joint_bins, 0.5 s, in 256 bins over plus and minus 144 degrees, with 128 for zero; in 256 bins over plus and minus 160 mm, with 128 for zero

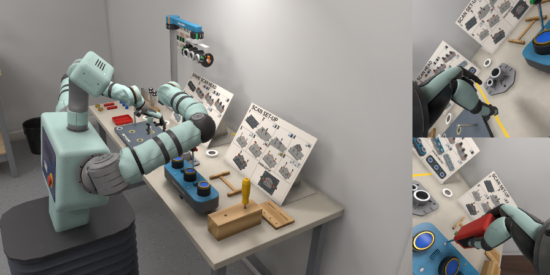R joints 112 29 -73 95 104 -111 120, 500 63 1059, 0 -7 -100, 100 7 0, 35, tips 12 14 105, 17 61 105, 4 62 105. L joints 48 98 -36 134 86 -72 77, 442 300 970, 0 1 -100, -100 9 0, 40, tips 13 -3 105, 13 -75 105, 6 -37 62. Torso joints 210. Base. Camera -151 -1180 1746, 44 77 -46, 87 -49 1

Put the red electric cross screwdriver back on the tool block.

128 128 128 128 128 128 128 65 128 128 128 128 128 128 128 128 128 128 128 128 128 128 128 128 126 128 128 128 128 128 128 128 128 128 128 128 128 128
